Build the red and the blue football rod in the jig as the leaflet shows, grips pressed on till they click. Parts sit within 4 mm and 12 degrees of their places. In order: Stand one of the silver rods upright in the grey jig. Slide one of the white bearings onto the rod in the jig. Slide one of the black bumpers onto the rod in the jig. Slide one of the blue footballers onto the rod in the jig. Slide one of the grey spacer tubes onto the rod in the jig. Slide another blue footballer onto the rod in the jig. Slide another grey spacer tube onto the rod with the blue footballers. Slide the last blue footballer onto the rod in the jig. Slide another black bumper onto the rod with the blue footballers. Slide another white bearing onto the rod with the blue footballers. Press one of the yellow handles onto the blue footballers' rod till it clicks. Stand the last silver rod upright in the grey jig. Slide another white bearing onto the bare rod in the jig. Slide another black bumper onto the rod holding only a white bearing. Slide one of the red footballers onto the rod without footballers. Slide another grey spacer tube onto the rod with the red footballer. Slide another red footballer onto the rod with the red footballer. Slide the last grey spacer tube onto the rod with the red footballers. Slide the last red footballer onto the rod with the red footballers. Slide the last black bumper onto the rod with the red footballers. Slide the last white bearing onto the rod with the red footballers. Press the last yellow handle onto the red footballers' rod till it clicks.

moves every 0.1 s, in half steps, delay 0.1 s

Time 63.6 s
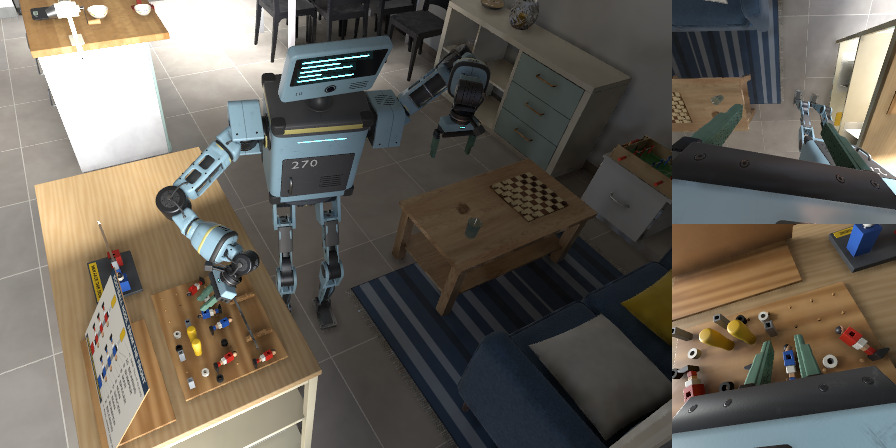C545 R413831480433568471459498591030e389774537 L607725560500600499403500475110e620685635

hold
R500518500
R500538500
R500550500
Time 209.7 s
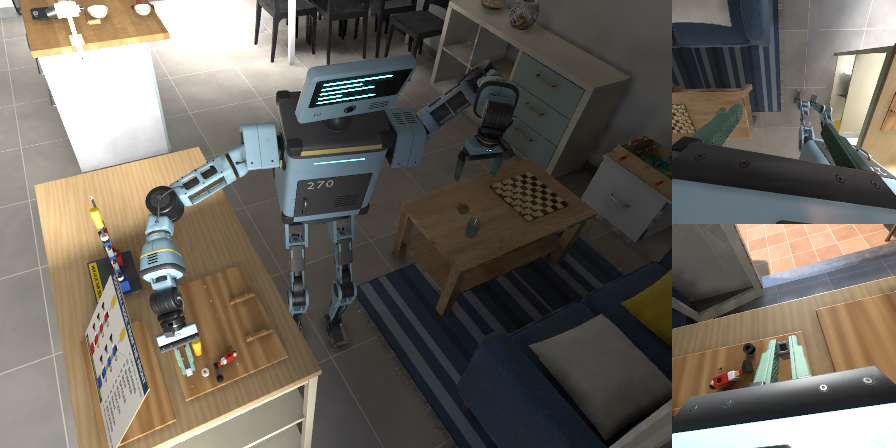C545 R416829423533569436412498452015e384764529 L622725534500600499403500475110e635685609

R472414587
R468416589501498498500
R465420590
R461424590
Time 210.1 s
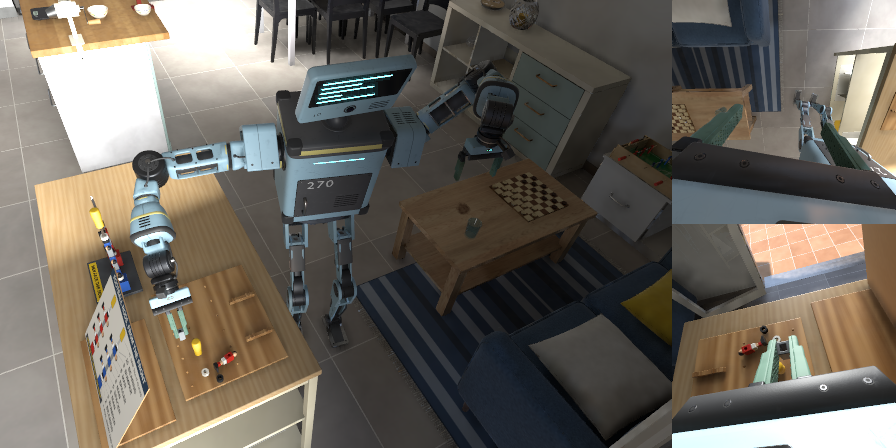C545 R409811442533569436412498452015e374742545 L622725534500600499403500475110e635685609

R457424588e496424597
R452426590e500448606
R448430590e506464611
R446432589e512474609
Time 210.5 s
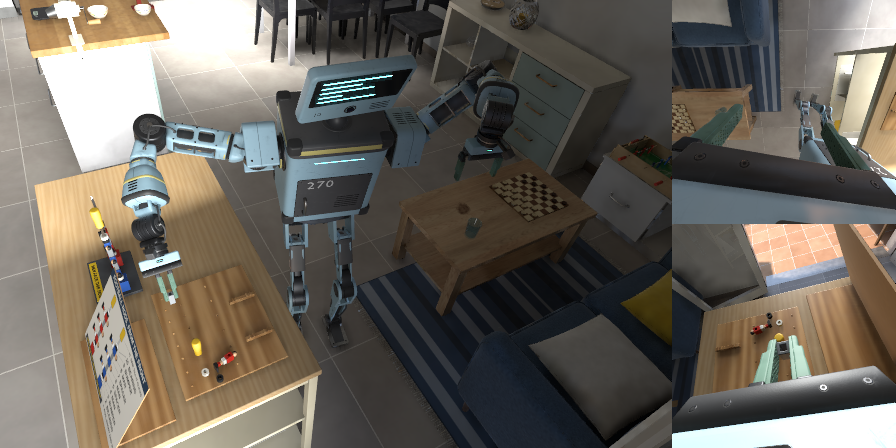C545 R400794462534569436412499452015e372724566 L622725534500600499403500475110e635685609

R441434589e517486607
R435434588e522494603
R433438587e525500591
R430438585
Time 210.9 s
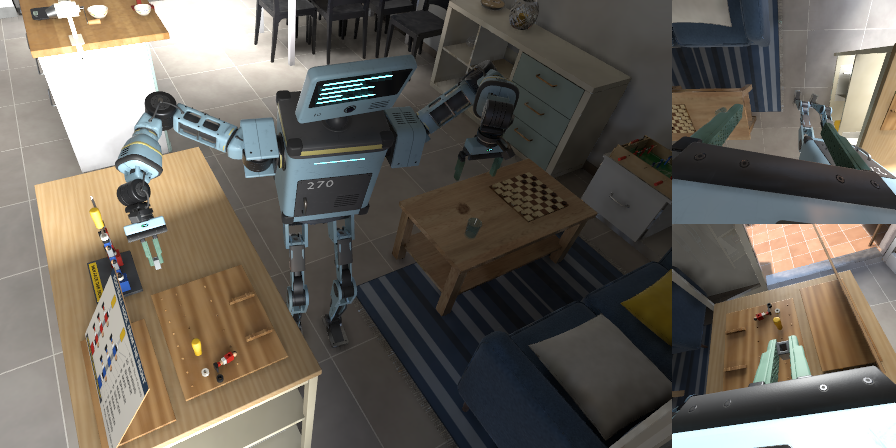C545 R387780482534569436412499452015e376720590 L622725534500600499403500475110e635685609

R424442583
R421446581
R417448579
R413452579
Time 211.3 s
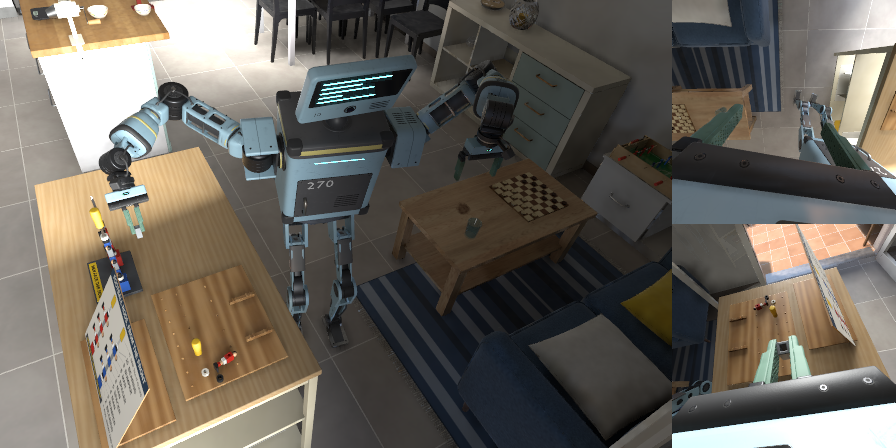C545 R371767500534569436412500452015e381721605 L622725534500600499403500475110e635686609

R409456577
R405460573
R400466568
R399474566
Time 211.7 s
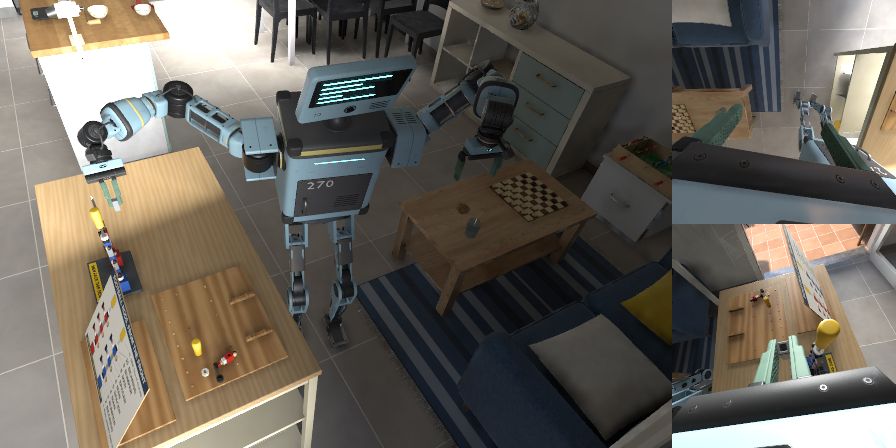C545 R351757517535569436412500452015e383723609 L622725534500600499403500475110e635686609

R408488557
R422502543
R449518526
R474528511
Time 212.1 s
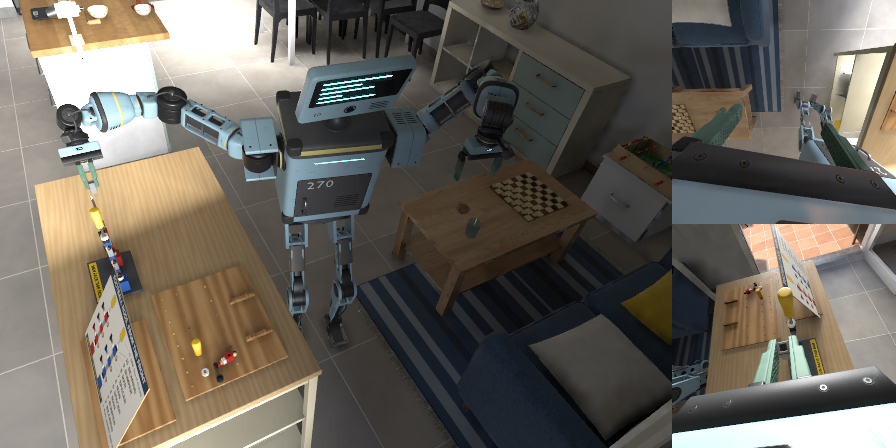C545 R331754530535569436412500452015e379725602 L622725534500600499403500475110e635686609

R489528504
R498522499
R501520498
R500518500
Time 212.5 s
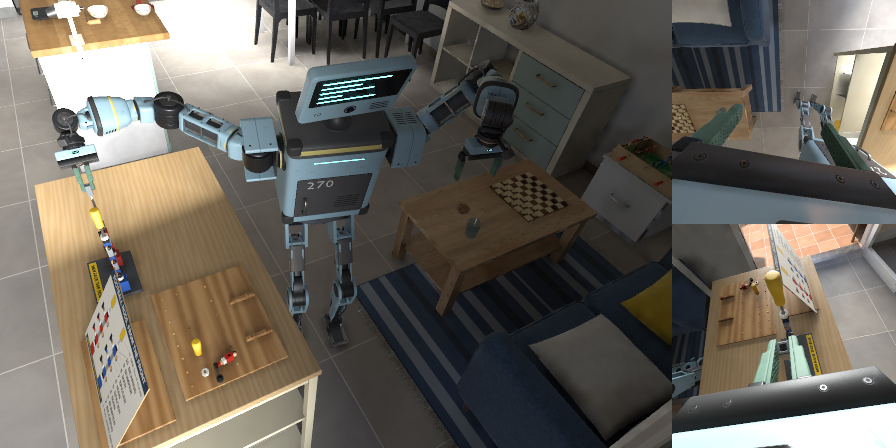C545 R328759531535569437412500452015e377728600 L622725534500600499403500475110e635686609

R500510500
hold
R500500500
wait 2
R500518500
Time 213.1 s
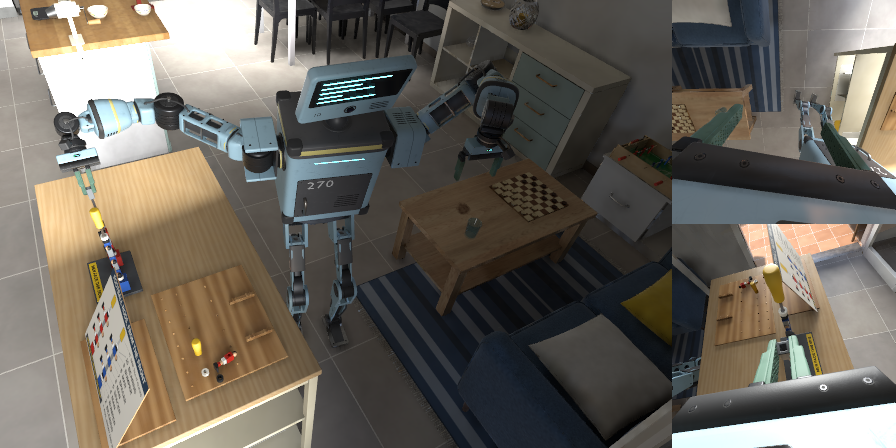C545 R328762531535569437412500452015e377729601 L622725534500600499403500475110e635686609

R500540500
R498564499
R498584499
R500596500
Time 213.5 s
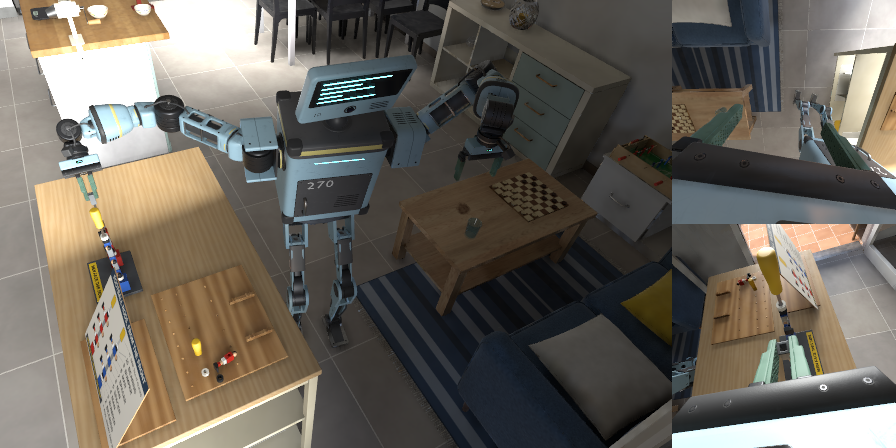C545 R328768531535569436412500452015e377733601 L622725534500600499403500475110e635686609

R500598500
R500586500
R499570502
R499548502
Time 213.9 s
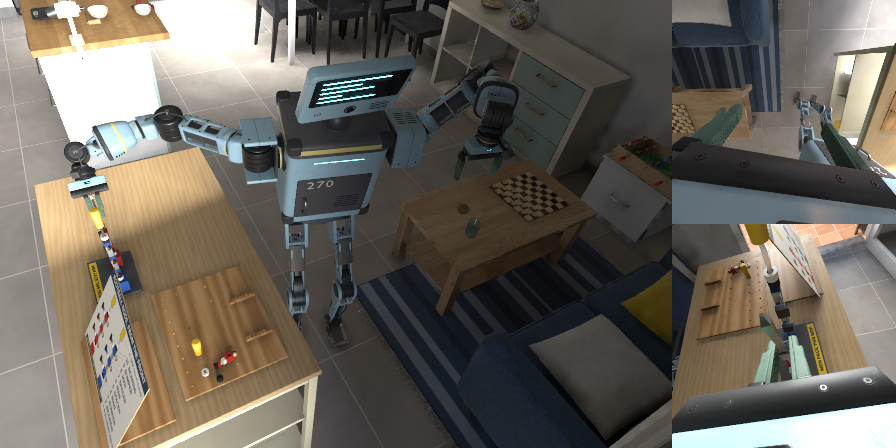C545 R328790531535569436412500452015e376742601 L622725534500600499403500475110e635686609

R500530500
R500514500
R500504500500500500512
hold
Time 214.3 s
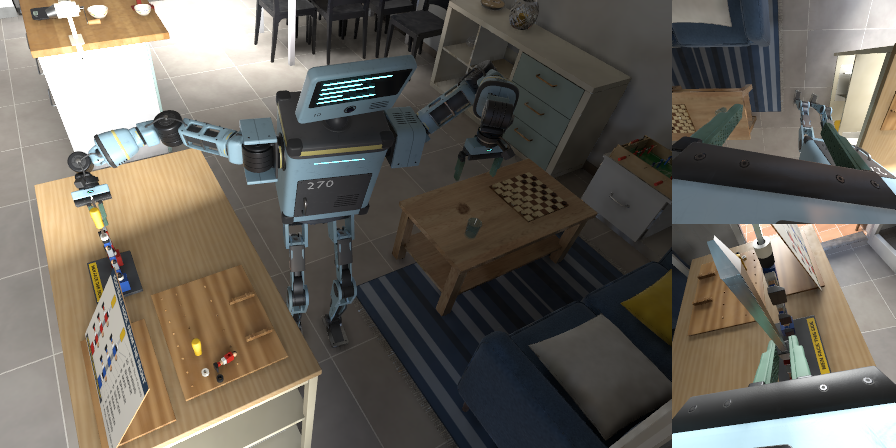C545 R328799531535569437412500452015e376746600 L622725534500600499403500475110e635686609

hold
hold
hold
hold
R491490518
